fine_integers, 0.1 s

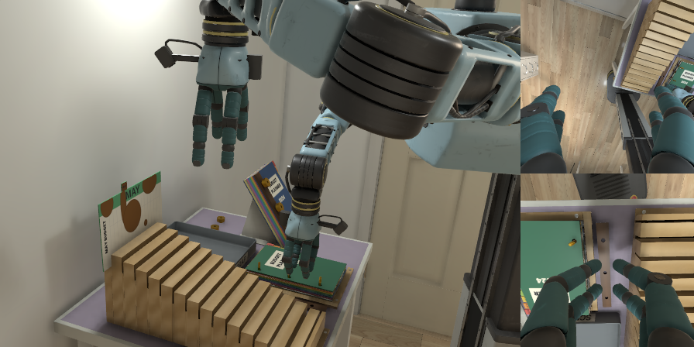R 288 -104 101, 0 0 -100, 26 97 0, 13, tips 19 -14 131, 19 15 131, -19 15 131, -19 -14 131. L 415 218 461, 0 0 -100, 0 -100 0, 112, tips 19 66 131, 19 -66 131, -19 -66 131, -19 66 131. Base. Camera 301 895 663, 8 -94 -33, -99 -11 6
28845,-10373,10092,-4122,-31112,-40,1270,1866,-1432,13099,1857,1458,13126,-1857,1487,13089,-1857,-1445,13144,41503,21813,46130,-31408,3,28,11170,1857,6611,13104,1857,-6614,13101,-1857,-6614,13101,-1857,6613,13101,0,0,0

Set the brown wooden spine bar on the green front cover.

28964,-10449,9407,-4152,-31109,-34,564,1866,-1032,13099,1857,1008,13126,-1857,1087,13089,-1857,-945,13144,41530,21830,46117,-31406,2,16,11170,1857,6611,13103,1857,-6614,13101,-1857,-6614,13101,-1857,6615,13100,-6,1,1
